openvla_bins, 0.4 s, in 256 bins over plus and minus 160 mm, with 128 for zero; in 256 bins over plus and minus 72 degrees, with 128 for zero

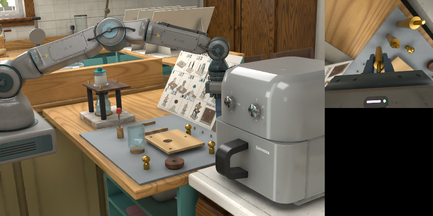R 194 22 1449, 6 96 27, -27 27 -92, 21. Base. Camera 1422, -5 -96 -27

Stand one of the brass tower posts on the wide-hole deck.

113 82 124 128 125 127 1 128 128 128
